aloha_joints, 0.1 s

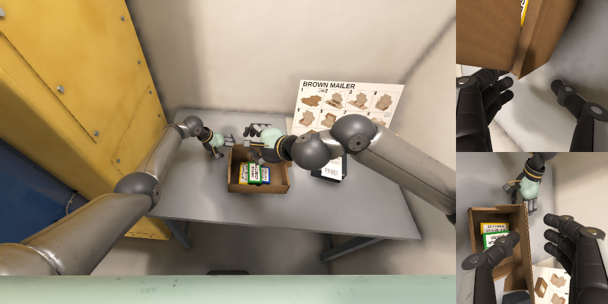R joints 42 47 -51 132 -61 -48 130, 517 -79 1145, 63 39 -67, 74 -3 67, 33, tips 0 -26 145, 23 24 147, 0 24 147, -23 24 147. L joints 41 -5 1 34 -51 -54 -26, 664 1 897, 13 -53 -84, -21 81 -55, 52, tips 0 36 145, 23 -34 147, 0 -34 146, -23 -34 147. Torso joints 926. Base. Head 0 54. Camera 129 -1 1643, 58 0 -81, 0 -100 0
[0.719, -0.082, 0.017, 0.601, -0.897, -0.938, -0.451, 0.41, 0.000, 0.036, 0.145, 0.023, -0.034, 0.147, 0.000, -0.034, 0.146, -0.023, -0.034, 0.147, 0.734, 0.826, -0.889, 2.311, -1.067, -0.845, 2.273, 0.26, 0.000, -0.026, 0.145, 0.023, 0.024, 0.147, 0.000, 0.024, 0.147, -0.023, 0.024, 0.147, 0.926, 0.000, 0.000, 0.000, -0.002, 0.949]

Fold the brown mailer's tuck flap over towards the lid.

[0.716, -0.083, 0.017, 0.607, -0.899, -0.940, -0.447, 0.42, 0.000, 0.036, 0.145, 0.023, -0.034, 0.147, 0.000, -0.034, 0.146, -0.023, -0.034, 0.147, 0.647, 0.854, -0.886, 2.323, -0.888, -0.889, 2.084, 0.23, 0.000, -0.023, 0.145, 0.023, 0.020, 0.147, 0.000, 0.020, 0.147, -0.023, 0.020, 0.147, 0.926, 0.000, 0.000, 0.000, -0.004, 0.950]
